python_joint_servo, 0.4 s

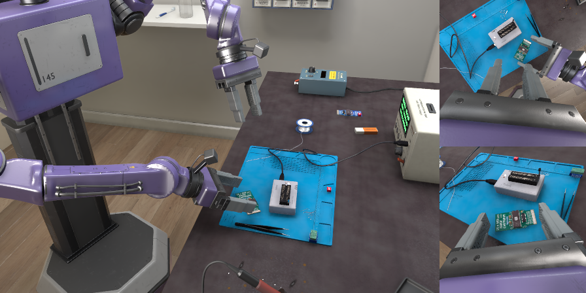R joints 62 21 93 77 51 18 7, 619 84 37, 51 72 -47, 82 -58 0, 87. L joints 143 21 29 100 -42 -44 -141, 587 153 213, 38 -11 -92, -31 -95 -2, 38. Torso joints 691. Camera 1009 -464 615, -53 64 -55, 79 62 -4
right.servo_j([1.076, 0.374, 1.619, 1.343, 0.887, 0.311, 0.118])
right.gripper.move(0.087)
left.servo_j([2.488, 0.371, 0.509, 1.752, -0.730, -0.765, -2.462])
left.gripper.move(0.038)
torso.move(0.691)

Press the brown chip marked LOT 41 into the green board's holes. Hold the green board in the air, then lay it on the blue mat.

right.servo_j([1.085, 0.570, 1.669, 1.618, 0.786, 0.419, 0.187])
left.servo_j([2.488, 0.372, 0.508, 1.754, -0.732, -0.763, -2.462])
left.gripper.move(0.037)
